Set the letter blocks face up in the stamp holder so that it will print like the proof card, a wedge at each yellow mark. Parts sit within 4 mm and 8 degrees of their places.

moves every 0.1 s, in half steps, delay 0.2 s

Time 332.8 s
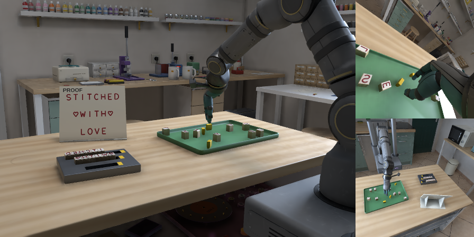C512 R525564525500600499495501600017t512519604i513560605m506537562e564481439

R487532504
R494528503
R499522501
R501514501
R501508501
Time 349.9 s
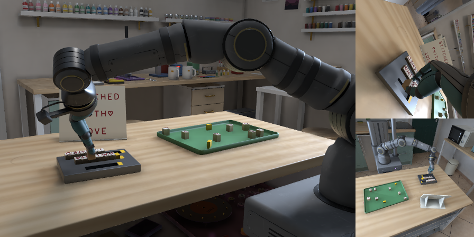C512 R451561437528595513456501590008t512524604i513551605m505538553e529504412

hold
R503498503
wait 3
R501500501499500501500
R500504503499500504500
R497506506496500507500
R496510504494500509500
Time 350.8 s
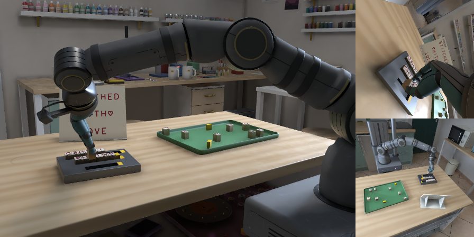C512 R451561438528595513456501590008t512524604i513551605m505538553e530504412

R497510503
R499512501
R501512501
R501514501
R500514500
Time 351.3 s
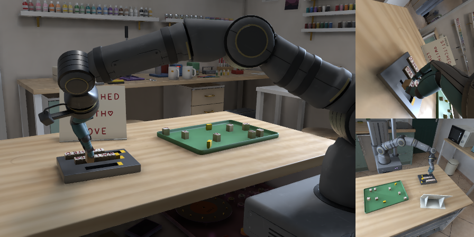C512 R450564438524596510456501590008t512524604i513551605m505538553e530503413

R499514501
R499512501
R501510501
R501510501
R500510500
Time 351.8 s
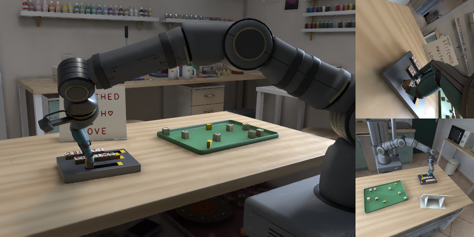C512 R450567438524597510456501590008t512524604i513551605m505538553e530504413

R497510500
R497508500
R500506500
hold
hold
